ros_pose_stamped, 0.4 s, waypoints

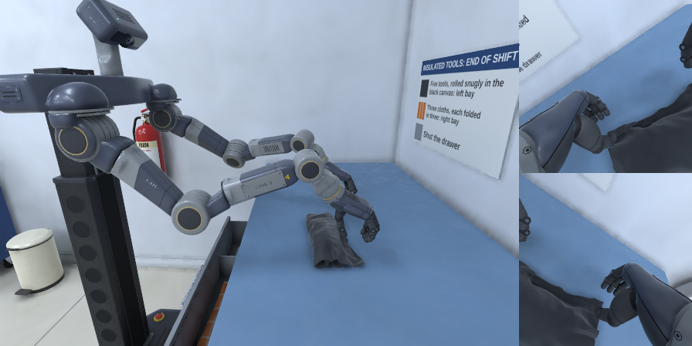R 718 -136 907, 6 13 -99, 100 0 6, 35, tips 14 22 124, 21 71 125, 4 72 126, -12 72 122, -27 75 109. L 717 74 907, 6 -12 -99, -100 0 -6, 34, tips 14 -22 124, 21 -71 125, 4 -71 125, -13 -72 122, -28 -74 109. Base. Camera 553 -802 1282, -11 95 -30, 99 11 -4
right_pose: {position: {x: 0.7183, y: -0.1362, z: 0.9072}, orientation: {x: -0.704, y: -0.706, z: -0.066, w: 0.023}}
right_gripper: {position: 0.0345}
right_thumb: {thumb_x: 0.0144, thumb_y: 0.0220, thumb_z: 0.1241}
right_index: {index_x: 0.0215, index_y: 0.0712, index_z: 0.1254}
right_middle: {middle_x: 0.0038, middle_y: 0.0719, middle_z: 0.1256}
right_ring: {ring_x: -0.0124, ring_y: 0.0719, ring_z: 0.1220}
right_little: {little_x: -0.0272, little_y: 0.0746, little_z: 0.1093}
left_pose: {position: {x: 0.7175, y: 0.0736, z: 0.9072}, orientation: {x: 0.704, y: -0.706, z: 0.066, w: 0.022}}
left_gripper: {position: 0.0345}
left_thumb: {thumb_x: 0.0145, thumb_y: -0.0219, thumb_z: 0.1242}
left_index: {index_x: 0.0211, index_y: -0.0714, index_z: 0.1254}
left_middle: {middle_x: 0.0037, middle_y: -0.0714, middle_z: 0.1253}
left_ring: {ring_x: -0.0129, ring_y: -0.0718, ring_z: 0.1217}
left_little: {little_x: -0.0278, little_y: -0.0745, little_z: 0.1094}
base: {forward: 0.0000, left: 0.0000, turn_left: 0.000}

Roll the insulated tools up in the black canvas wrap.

right_pose: {position: {x: 0.7141, y: -0.1288, z: 0.9065}, orientation: {x: -0.706, y: -0.705, z: -0.052, w: 0.044}}
right_gripper: {position: 0.0458}
right_thumb: {thumb_x: 0.0152, thumb_y: 0.0159, thumb_z: 0.1241}
right_index: {index_x: 0.0205, index_y: 0.0777, index_z: 0.1255}
right_middle: {middle_x: 0.0037, middle_y: 0.0780, middle_z: 0.1256}
right_ring: {ring_x: -0.0124, ring_y: 0.0785, ring_z: 0.1220}
right_little: {little_x: -0.0272, little_y: 0.0803, little_z: 0.1094}
left_pose: {position: {x: 0.7135, y: 0.0678, z: 0.9068}, orientation: {x: 0.706, y: -0.705, z: 0.051, w: 0.044}}
left_gripper: {position: 0.0460}
left_thumb: {thumb_x: 0.0147, thumb_y: -0.0158, thumb_z: 0.1242}
left_index: {index_x: 0.0211, index_y: -0.0779, index_z: 0.1254}
left_middle: {middle_x: 0.0037, middle_y: -0.0779, middle_z: 0.1253}
left_ring: {ring_x: -0.0129, ring_y: -0.0784, ring_z: 0.1218}
left_little: {little_x: -0.0278, little_y: -0.0812, little_z: 0.1094}
base: {forward: -0.0002, left: -0.0002, turn_left: 0.000}
